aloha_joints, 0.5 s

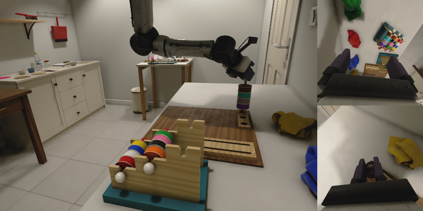R joints -32 19 -77 112 19 -63 110, -191 90 179, -55 55 -63, 71 71 0, 20. L joints 56 15 -41 79 45 -115 39, 606 136 401, 0 0 -100, 0 -100 0, 94. Torso joints 586. Base. Camera 654 6 356, -88 -31 -35, -32 95 -6
[0.970, 0.257, -0.708, 1.387, 0.794, -2.009, 0.683, 1.00, -0.563, 0.325, -1.352, 1.960, 0.332, -1.103, 1.924, 0.22, 0.586, 0.000, 0.000, 0.000]

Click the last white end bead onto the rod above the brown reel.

[0.971, 0.257, -0.707, 1.387, 0.794, -2.010, 0.683, 1.00, -0.568, 0.327, -1.351, 1.966, 0.317, -1.111, 1.928, 0.33, 0.586, 0.000, 0.000, 0.000]
